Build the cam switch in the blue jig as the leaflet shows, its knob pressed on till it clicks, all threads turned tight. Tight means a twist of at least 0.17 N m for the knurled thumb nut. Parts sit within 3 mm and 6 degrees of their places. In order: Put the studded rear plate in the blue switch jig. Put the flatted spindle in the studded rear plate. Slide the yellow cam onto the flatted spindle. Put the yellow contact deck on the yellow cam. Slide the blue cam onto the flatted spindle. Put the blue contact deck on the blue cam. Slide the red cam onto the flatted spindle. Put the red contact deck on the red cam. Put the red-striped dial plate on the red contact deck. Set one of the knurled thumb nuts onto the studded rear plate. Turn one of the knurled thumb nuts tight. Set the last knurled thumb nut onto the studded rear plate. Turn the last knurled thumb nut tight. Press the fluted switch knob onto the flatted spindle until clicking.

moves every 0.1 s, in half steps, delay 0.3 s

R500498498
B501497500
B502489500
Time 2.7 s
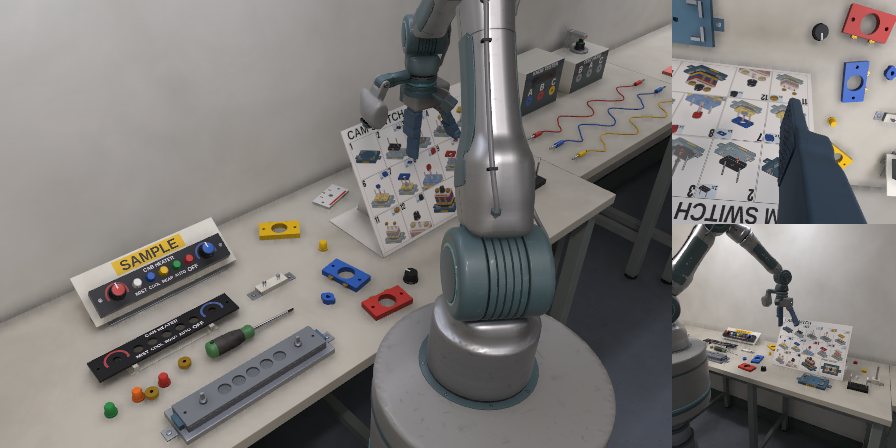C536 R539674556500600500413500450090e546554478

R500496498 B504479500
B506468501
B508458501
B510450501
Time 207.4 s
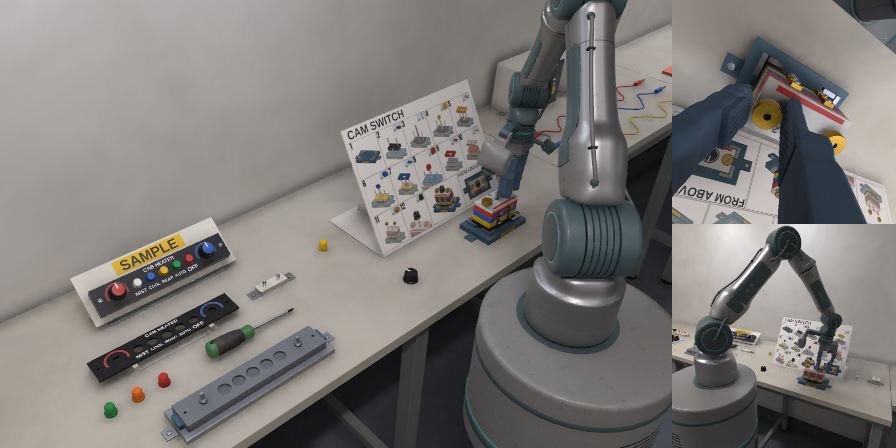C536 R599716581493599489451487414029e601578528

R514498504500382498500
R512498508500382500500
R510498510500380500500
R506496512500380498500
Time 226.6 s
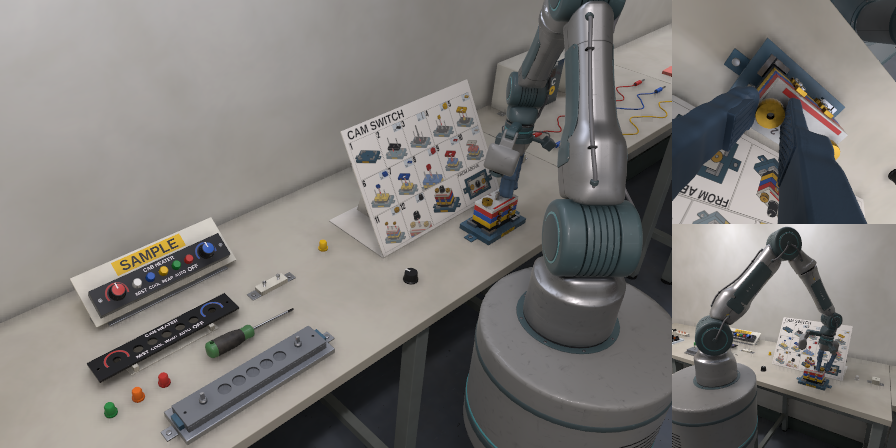C536 R599717582493599489446487417023e601579529

R496498510502610500500
R498498510502610500500
R500498510502604500500
R502498506500578500500
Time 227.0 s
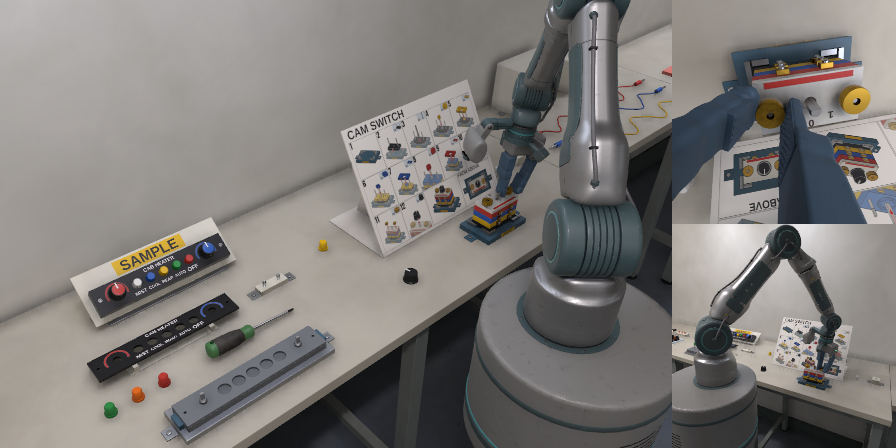C536 R598717584488599497402487483023e602578527

R502498502500552500500
R500498502500540500500
R502498500502536500500
R502498500502536500500
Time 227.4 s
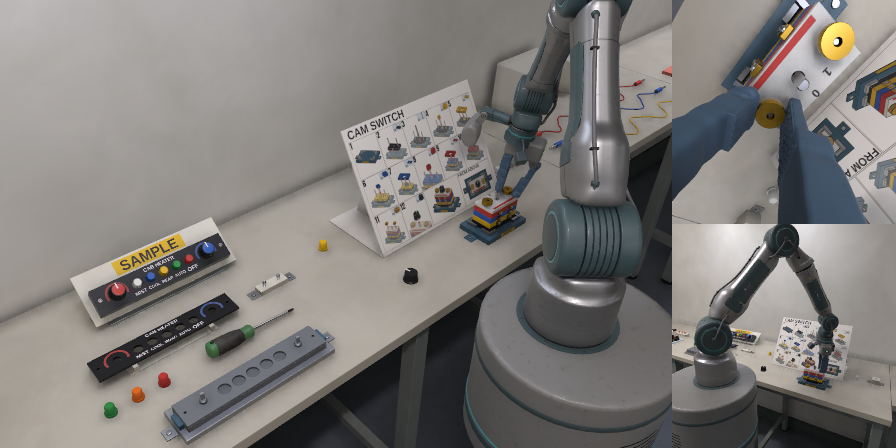C536 R598717586488599505413487547023e602576525

R502498500500540500500
R504498502500564500500
R506498504500586500500
R506498502500564500500
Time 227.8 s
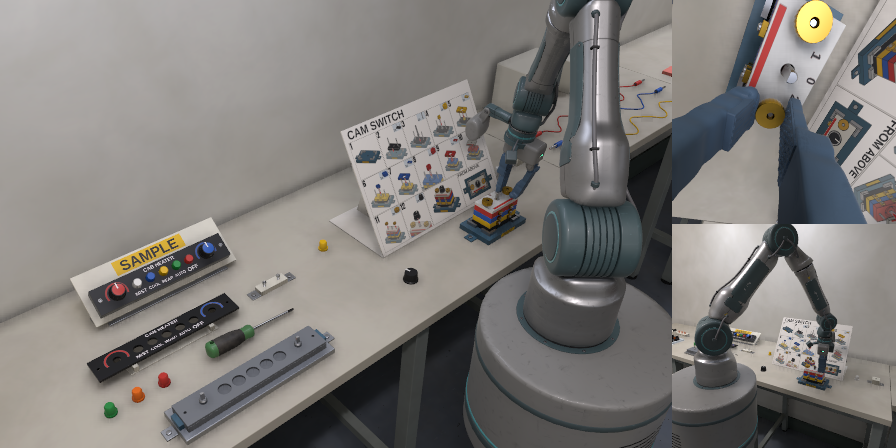C536 R599717587491599509429487570023e602576525

R502498500502526500500
hold
hold
R502498498500524500500
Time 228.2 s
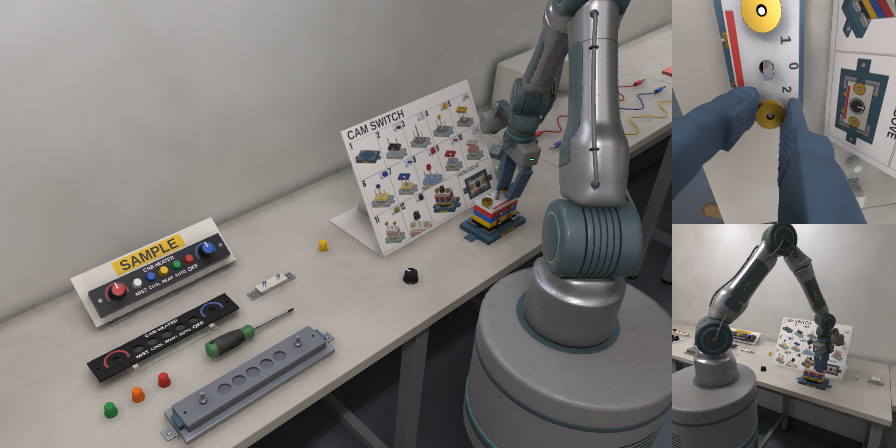C536 R600717588495599511467488594023e601575524

R504498500500548500500
R506498500502554500500
R504498498502546500500
R502498498502528500500
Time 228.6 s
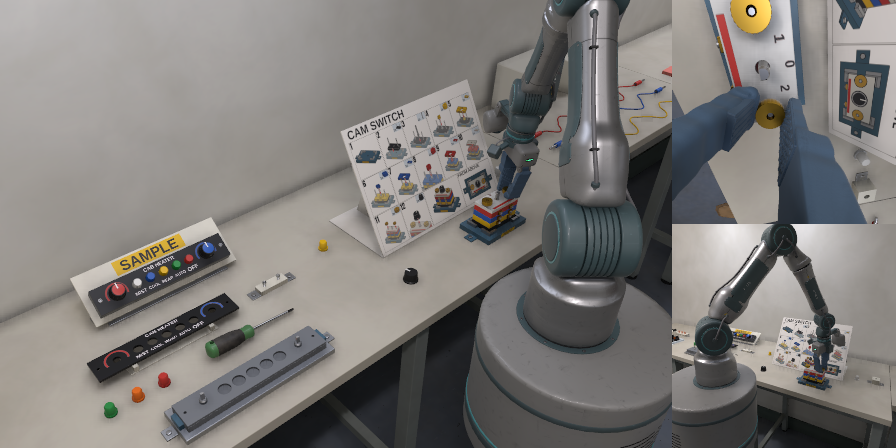C536 R600717588497599512479488597023e601575524

hold
R500498498500504500500
hold
hold
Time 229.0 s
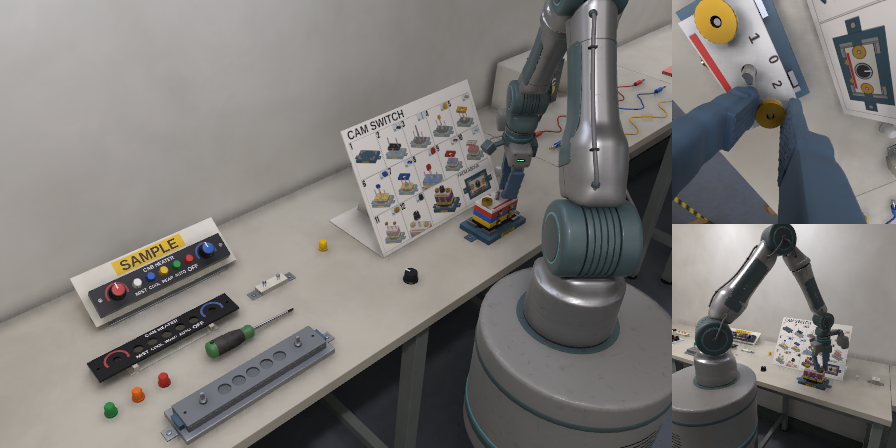C536 R601717588500599513504487599023e600575524

R500498500500502500510
R500498500500502500508
hold
hold
R500496498
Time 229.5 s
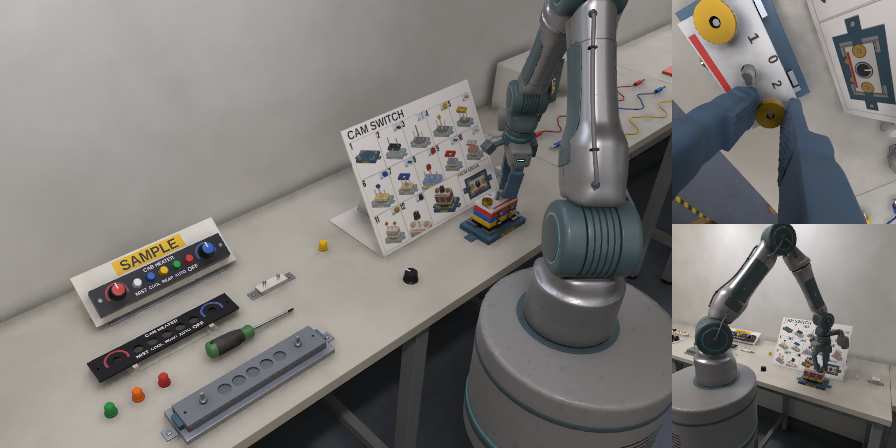C536 R601717588500599513505487599026e600575524

hold
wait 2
R498476498502500500509
R496456496502498500500
R488448484500490500500
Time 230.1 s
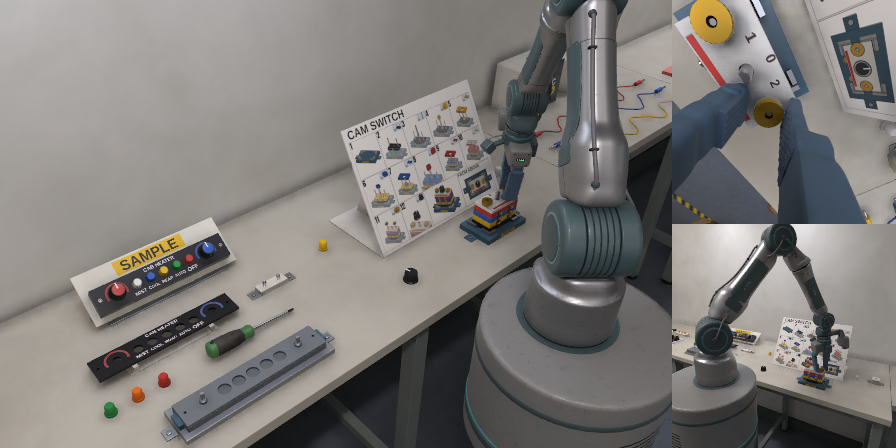C536 R601717588500599512506488599031e600575524

R476454472498478500500
R461468461498456500500
R451482451498436500500
R445496445498422500500
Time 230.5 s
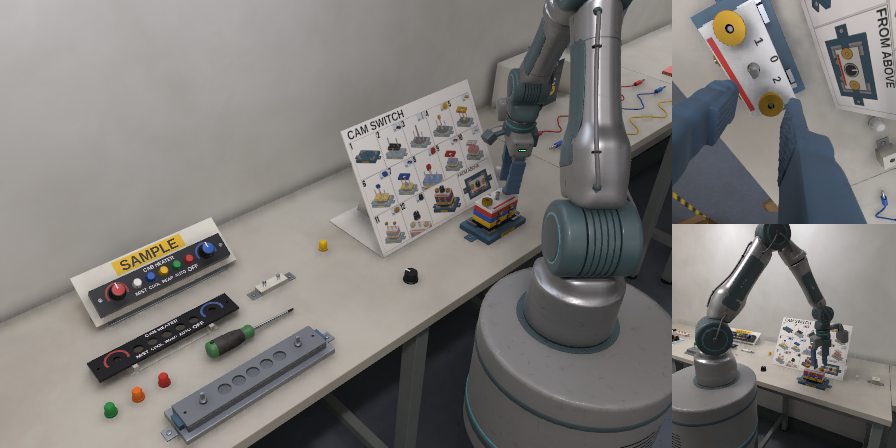C536 R599709587500599513501487599040e599571519

R445502443498414500500
R447506445498410500500
R449508447498410500500
R453510449498410500500
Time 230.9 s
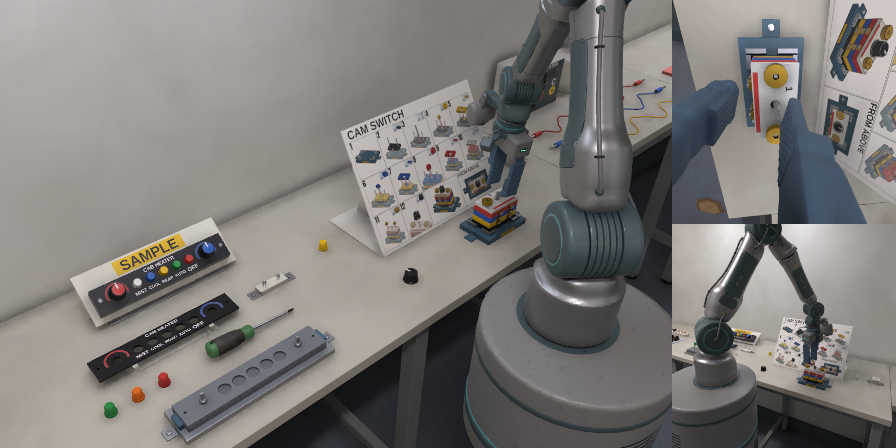C536 R589706576495599510453488588040e596567511

R455512451498410500500
R455514453498410500500
R457516453498410500500
R459514453500410500500
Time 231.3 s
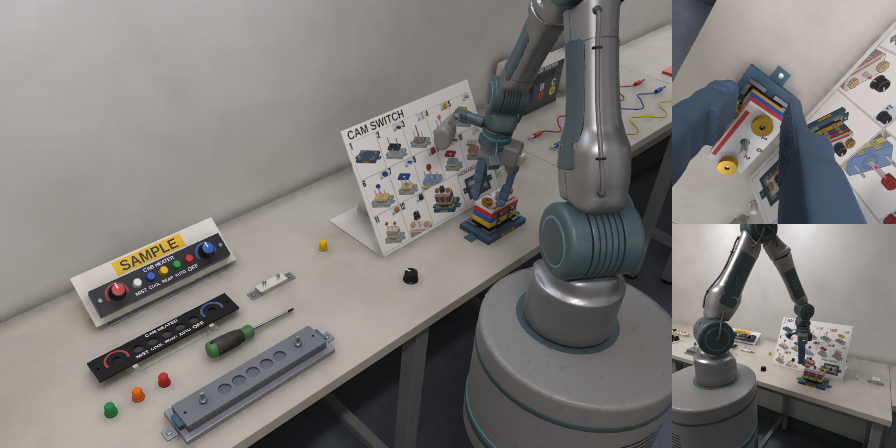C536 R577708564491599504406490532040e592566508

R459514455500410498500
R459514455500410498500
R457516455500412500500
R459516453500412500500
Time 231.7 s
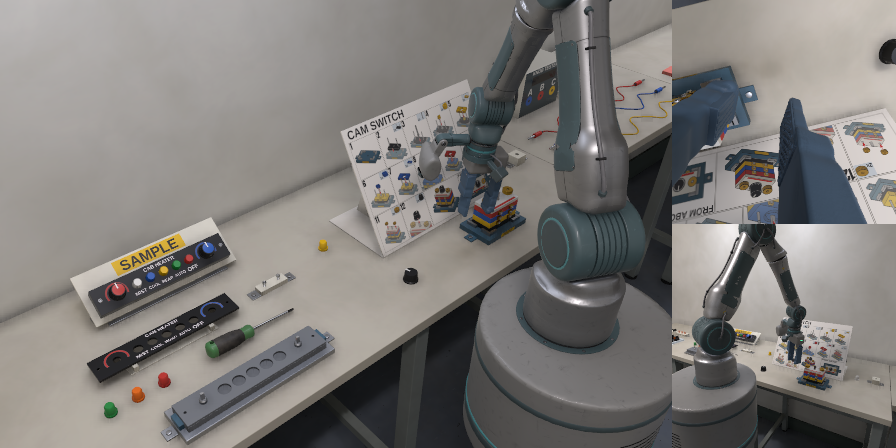C536 R570712556491600498404491474040e588566508

R459516453500410500500
R457514453500410500500
R455516453502412500500
R453518451502412500500
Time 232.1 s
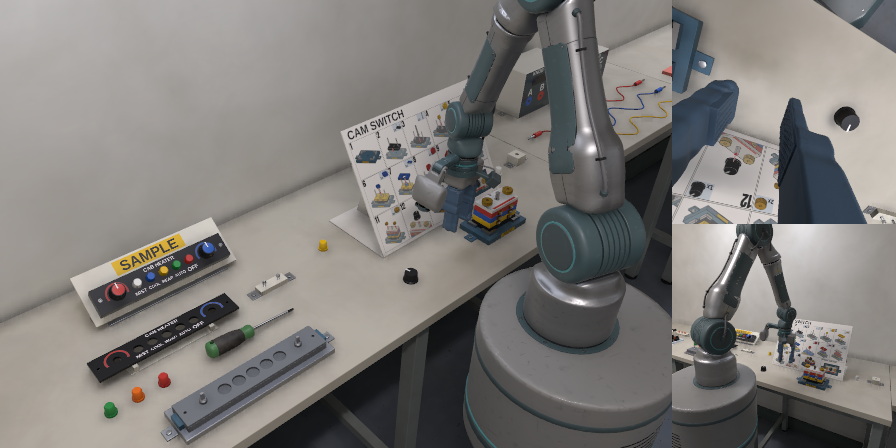C536 R561715546496600494441493420040e582567508

R453518449500414500500
R451518447500418502500
R453518449500426502500
R463514459500444502500
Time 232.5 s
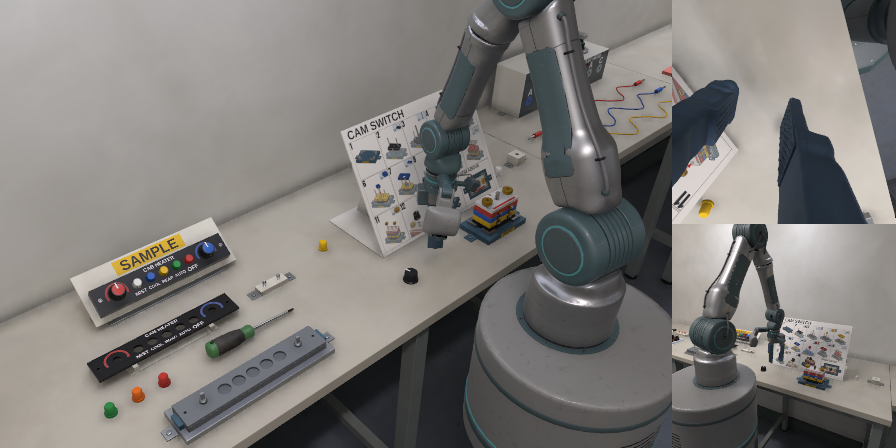C536 R551720536501600494504494400040e573568506

R474508472500464502500
R488502486500484502500
hold
hold
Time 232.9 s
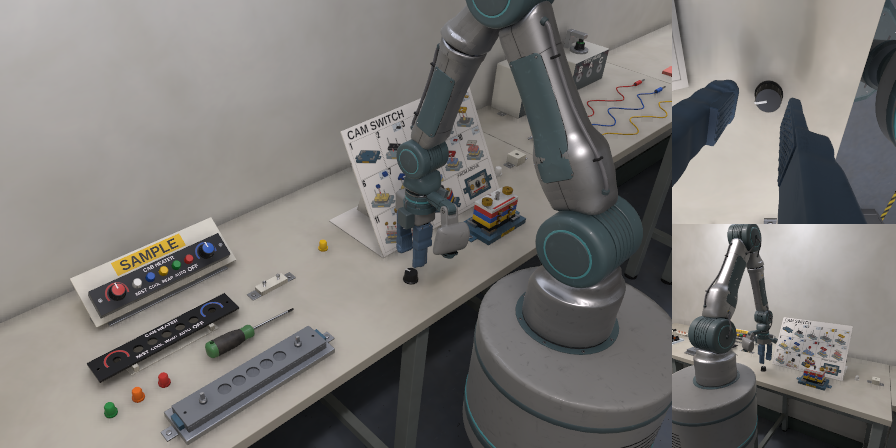C536 R542723526503600495551494414040e564570503

hold
R502498500500500500500
R504506500
R508520502
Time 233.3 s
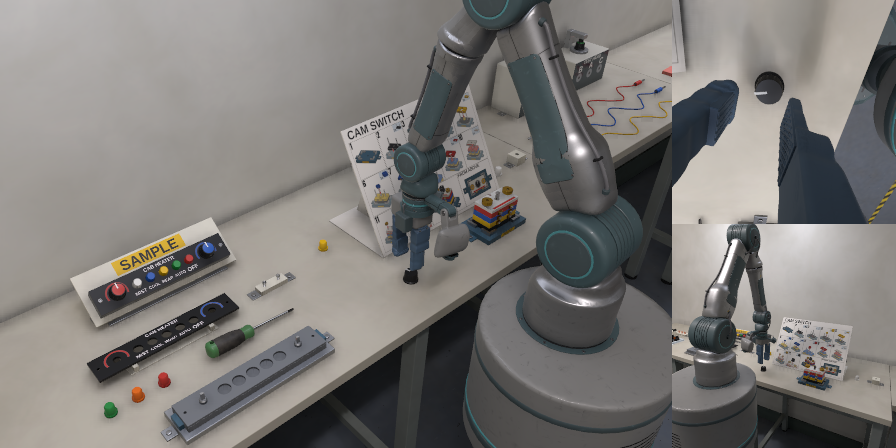C536 R541724525503600496554495416040e562570503

R508530502
R506530500
R502528500
R502526500
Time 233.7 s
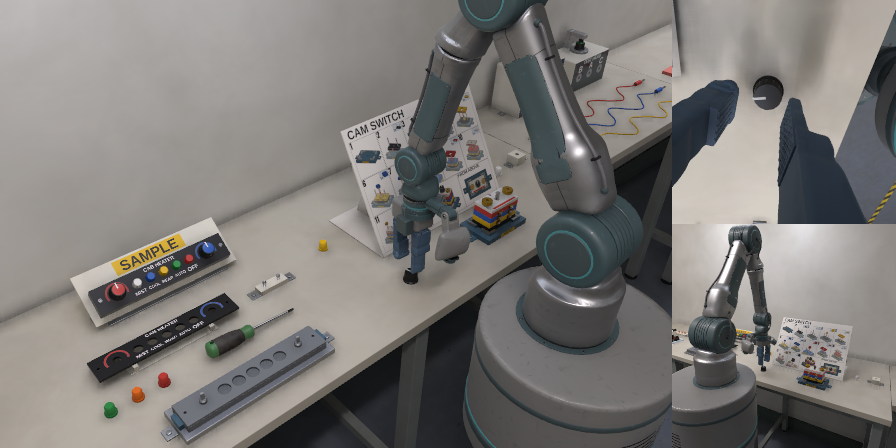C536 R541727526503600495554495416040e561572504

R502522500
R500516500500498502500
R500508498
R502502498500500500500
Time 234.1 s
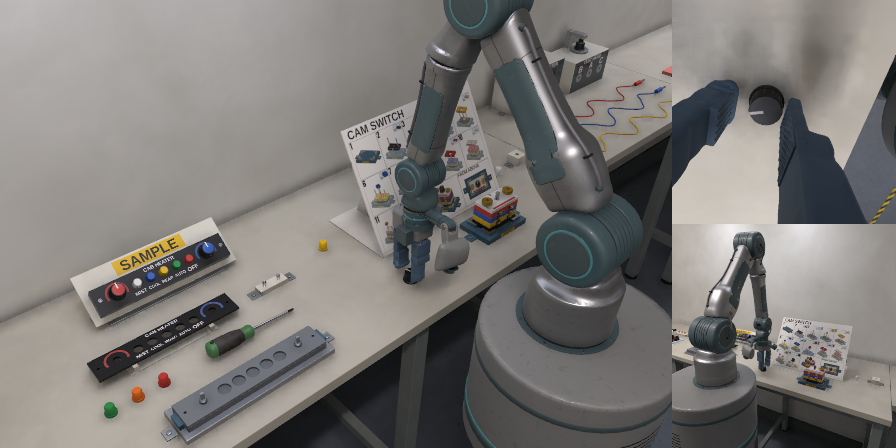C536 R542734526503600496554495416040e556577510

hold
hold
hold
hold
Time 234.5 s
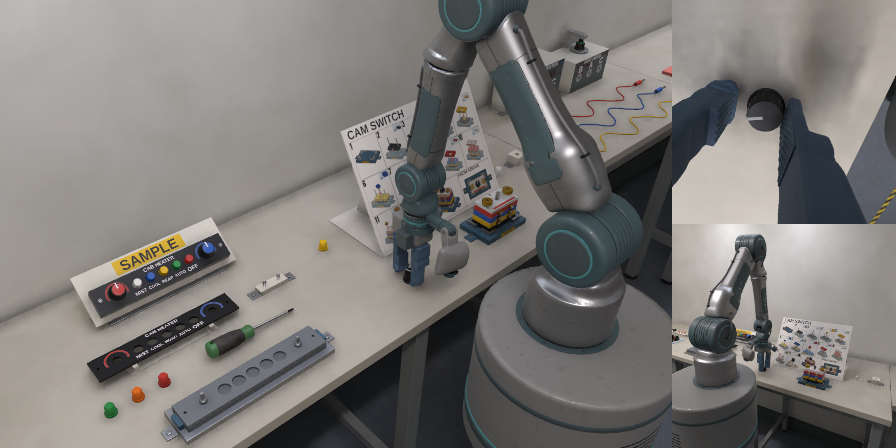C536 R542735526503600495555495416040e556578511

R502498500
R502498502
hold
hold
hold
R502498498500500500480
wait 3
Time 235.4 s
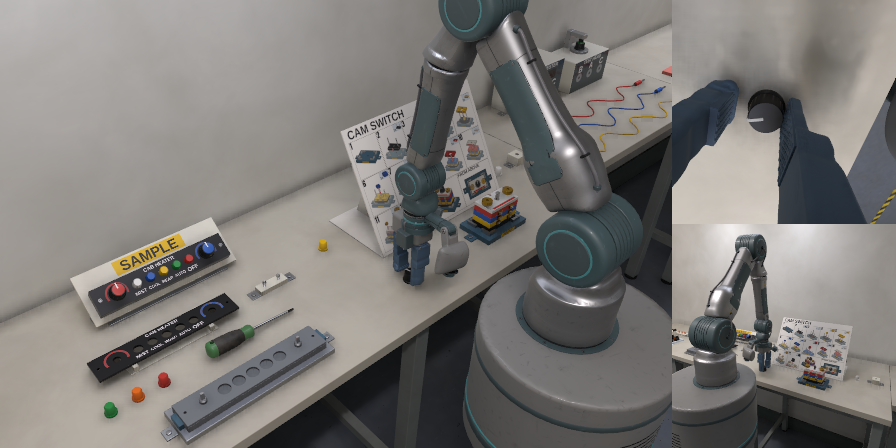C536 R542735526503600495555495417040e556578512

hold
hold
hold
hold
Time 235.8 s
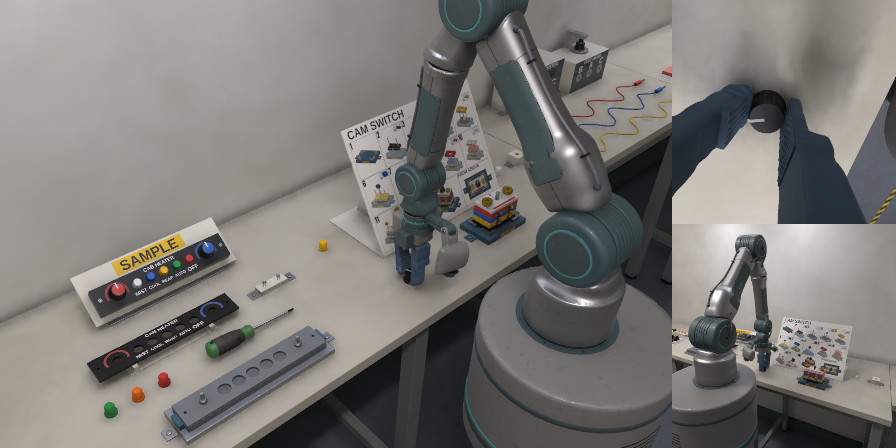C536 R542735526503600495555494417029e556578512

R504476502
R512456508
R532442528500504500500
R555440551500508500500
R573440569500510500500
R583444579500512498500
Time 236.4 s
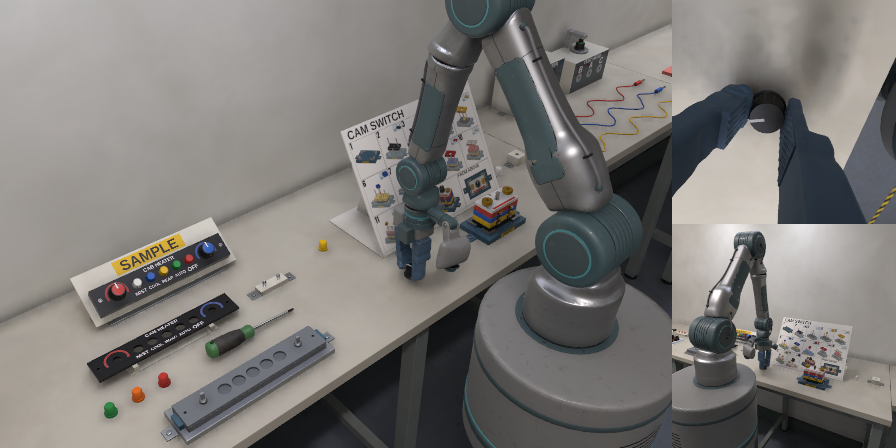C536 R544729528503600495555495416029e563573508

R587446583500514496500
R589448583500514496500
R591456585500514496500
R593468587500514496500
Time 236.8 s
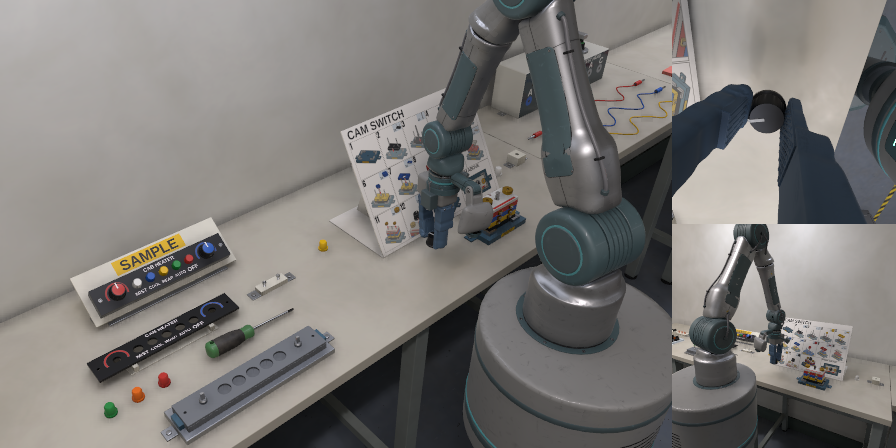C536 R559717543501600494548494412029e579567508

R591482587500514496500
R585494581500512498500
R567500563
R545502541502504498500
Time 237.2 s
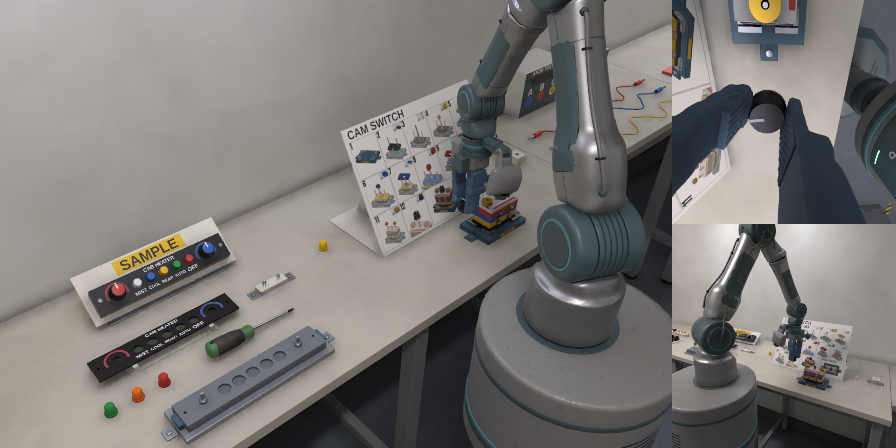C536 R578709562502600493538493408029e590568512

R520500518
hold
hold
hold
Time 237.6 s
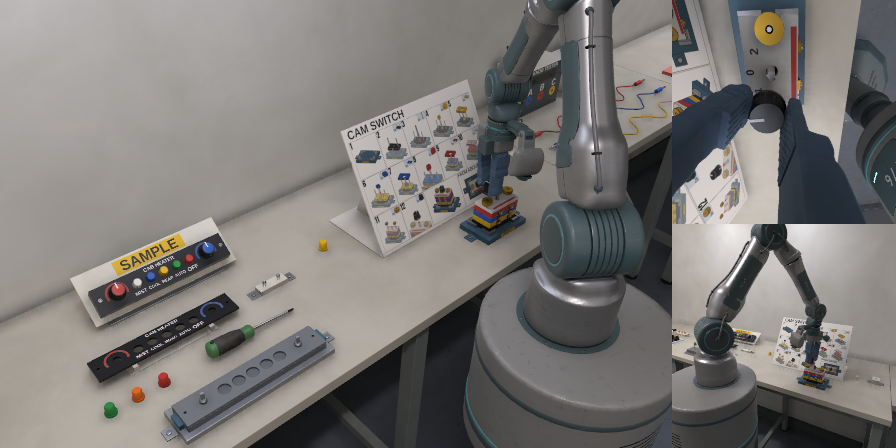C536 R590709573502600492534492406029e594571517

R500498498
hold
R498498498
hold
hold
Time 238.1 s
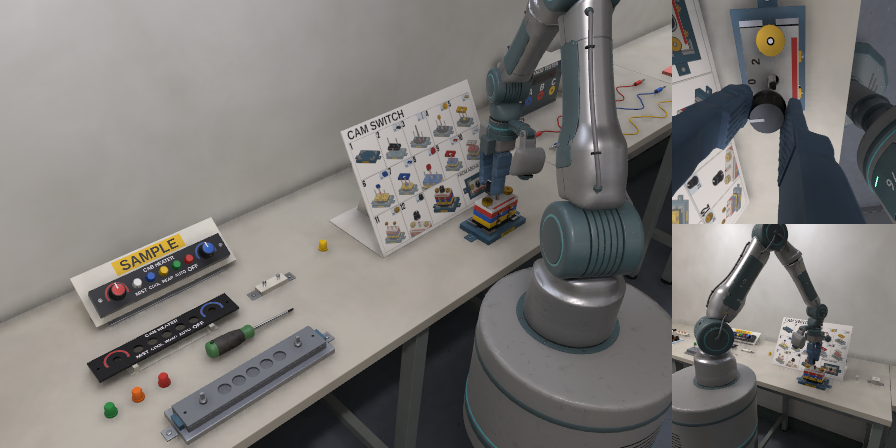C536 R591709574502600493534493406029e594571518

hold
R508498500
R516500502
R522502504
R520502504
R512502502502500498500
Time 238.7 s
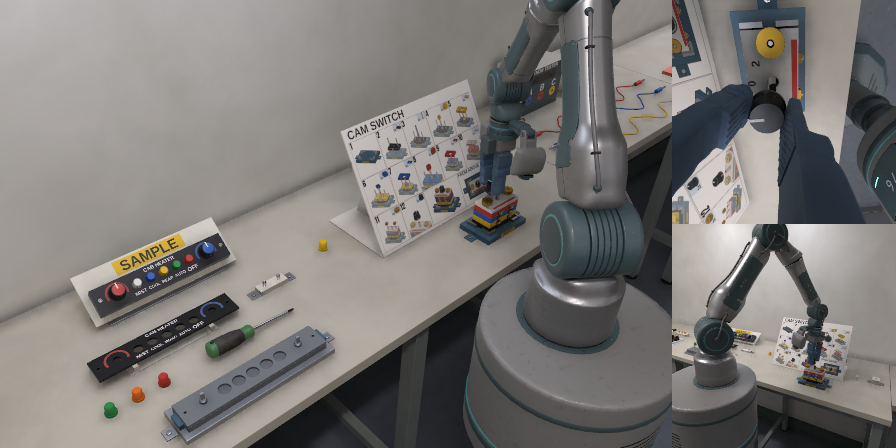C536 R591709574502600493534493406029e594571518

R506504500
R502506498
R500506498
R500504498
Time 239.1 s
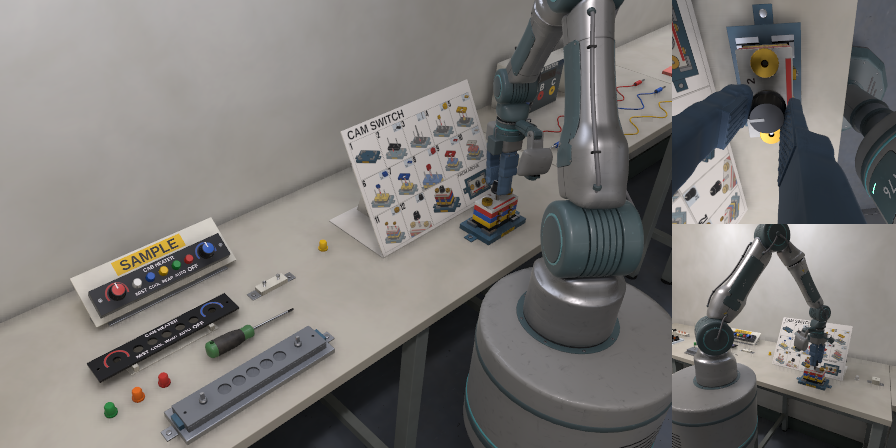C536 R595711576503600494534493406029e596572519

R500504498
hold
hold
hold
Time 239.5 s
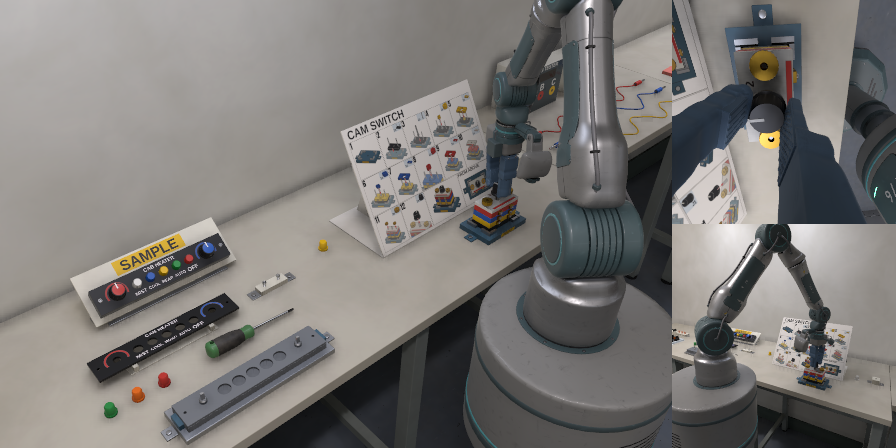C536 R595712576503600494534493406029e596572520

hold
R498504496
R498512496
R498516498
R500516498
R500518496
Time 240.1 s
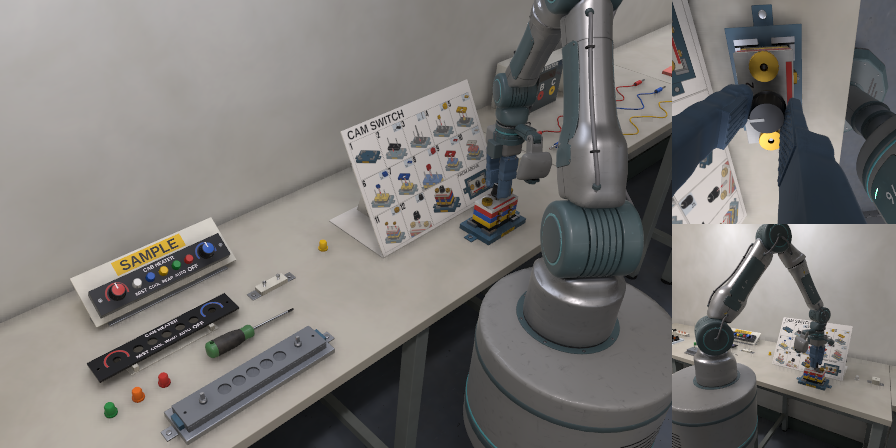C536 R595713576503600494534493406029e596573521

R500526498
R500532496498500500500
R500534496
hold
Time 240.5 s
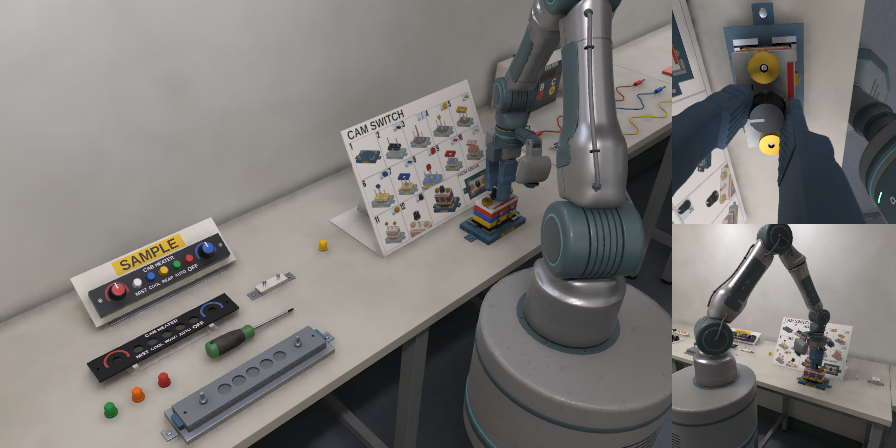C536 R595715576503600495534494406028e596574522

R500530494
hold
hold
R500514494
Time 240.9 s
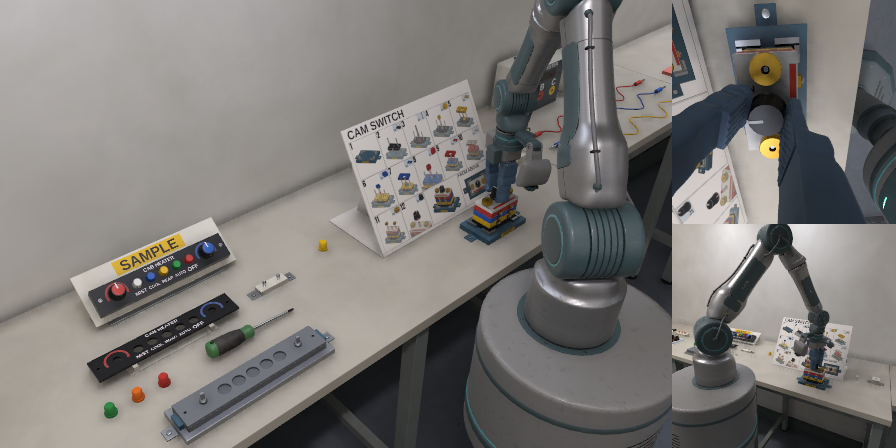C536 R595716576502600497534496406029e596574523

R500504494
R500498494
R500492492
R502492492
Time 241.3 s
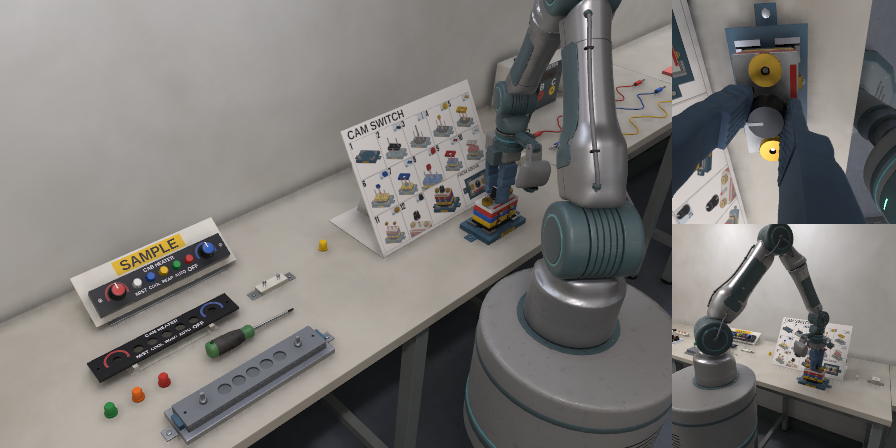C536 R595717576502600497534496406028e596574523

R502492492
hold
hold
R500496492
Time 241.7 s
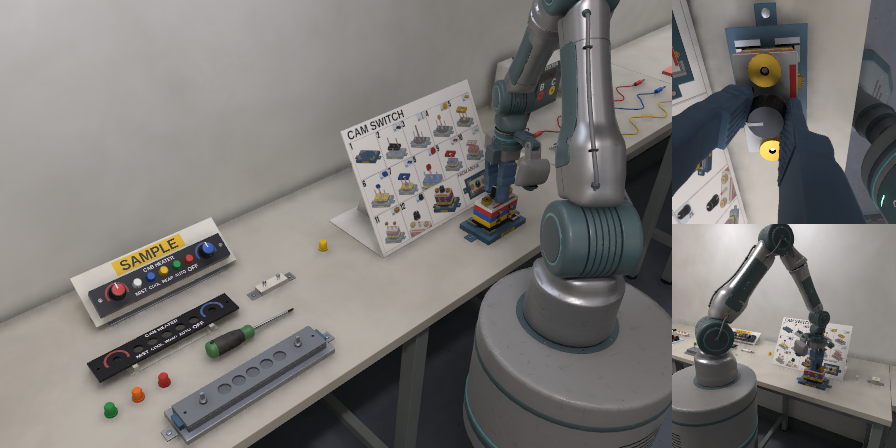C536 R595716576502600495534495406028e596574523

R500498492
hold
R502498494
hold
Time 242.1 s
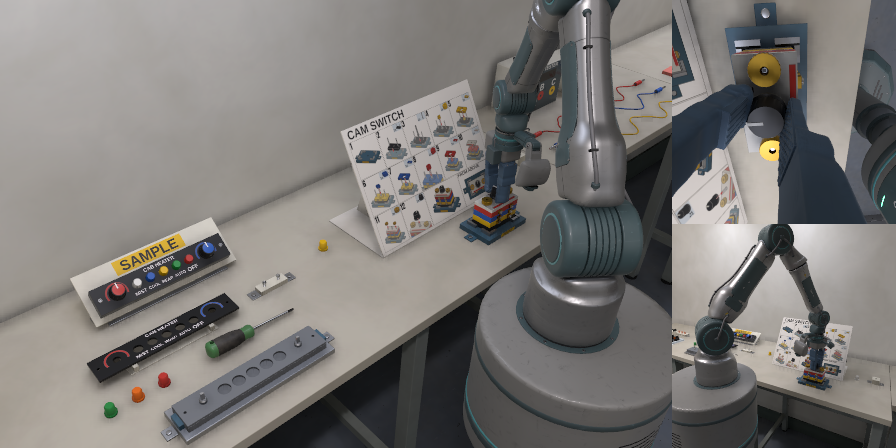C536 R595716576502600496534495406028e596574523

hold
R502498492496500498510
R502498490
hold
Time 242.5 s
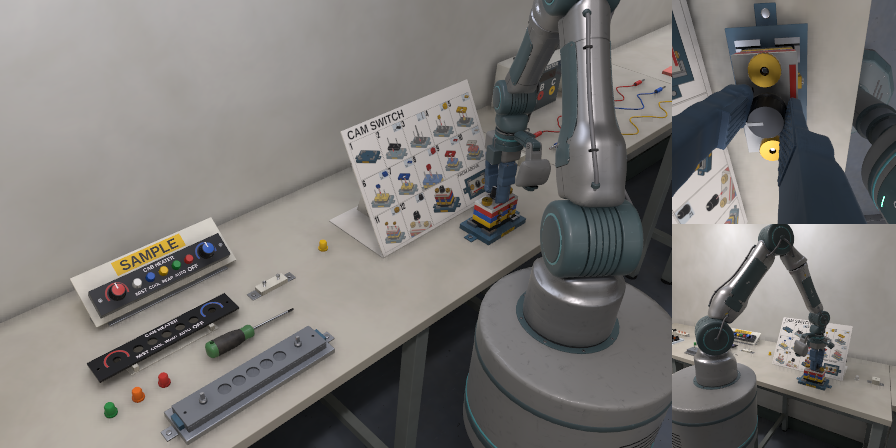C536 R595716576502600496534495406028e596574523

hold
hold
hold
R500496496
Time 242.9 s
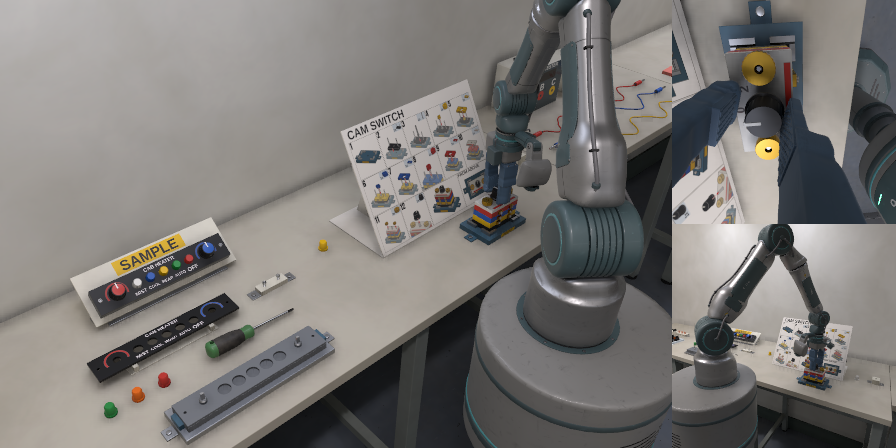C536 R595716575502600494534494406038e596574523

hold
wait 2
R500482498
R498464498
R494442496
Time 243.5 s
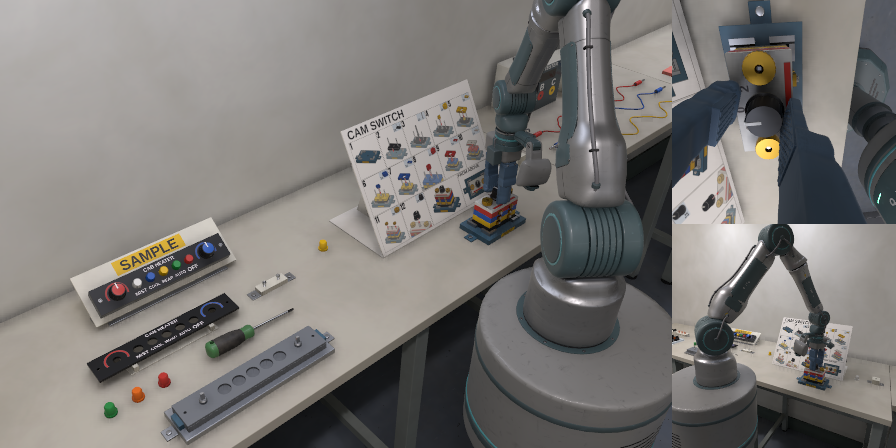C536 R595716575503600494534493406038e596574523

R488426492
R478422488
R468430486
R470450488
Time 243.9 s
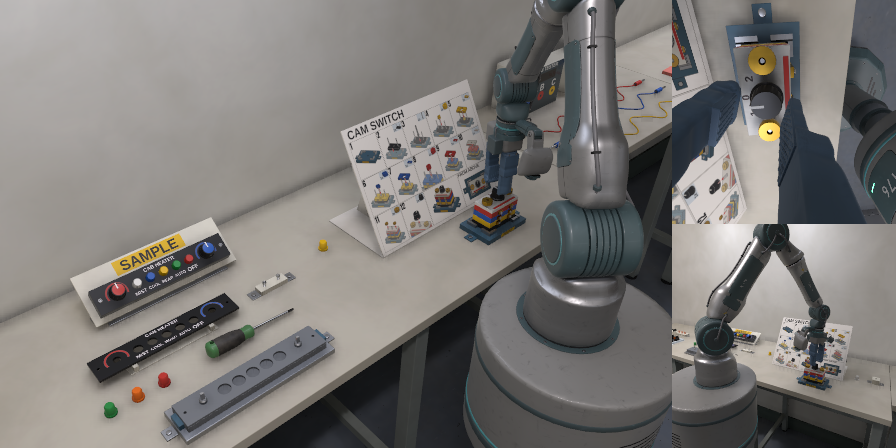C536 R594705575503600494534493406038e596569515

R480468490
R490484494
hold
hold
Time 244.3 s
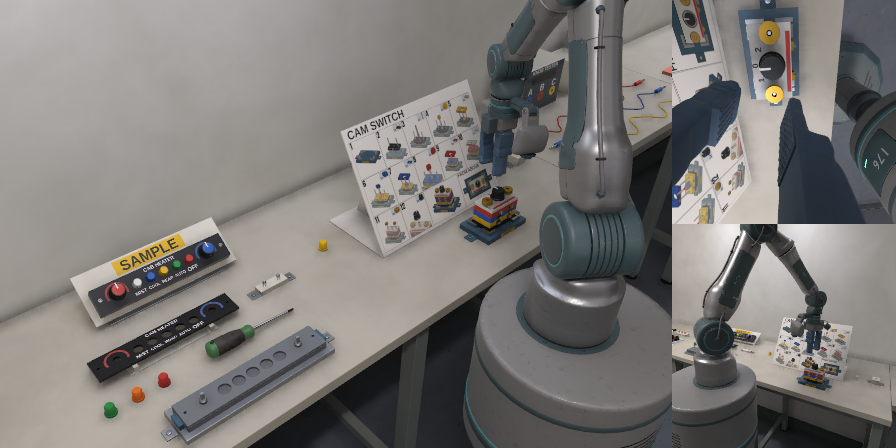C536 R589695573503600494534493406038e594565508

hold
hold
hold
hold
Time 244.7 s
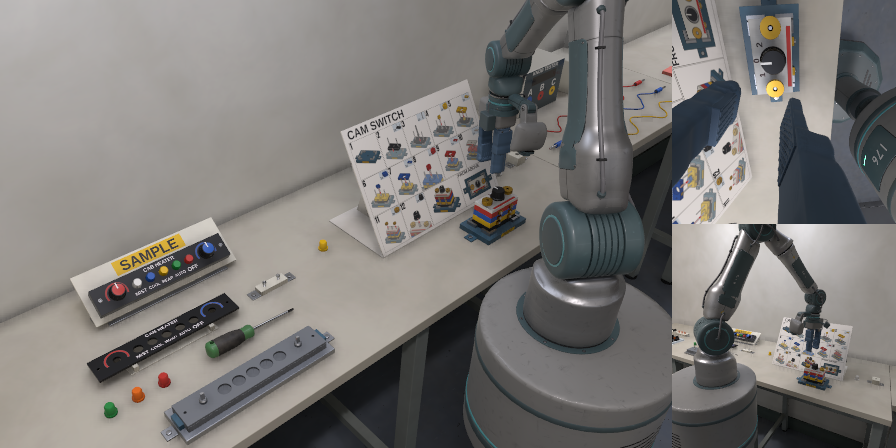C536 R588694573503600494534493406038e594565507

hold
hold
hold
hold
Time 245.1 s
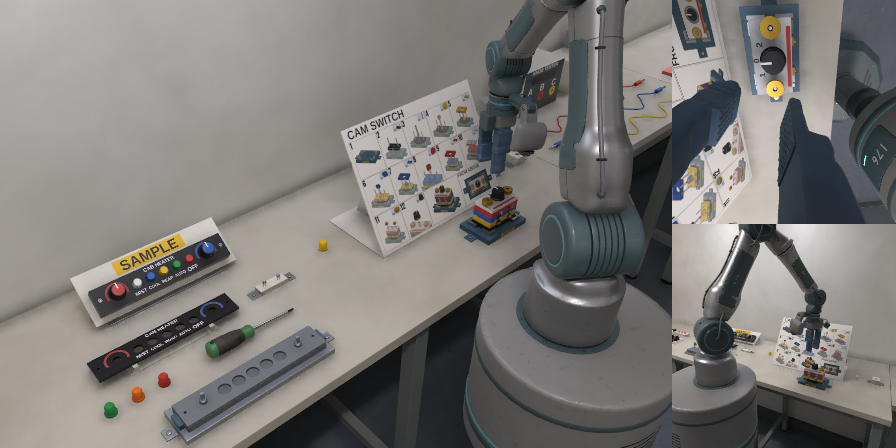C536 R588694573503600494534493406038e594565507

done
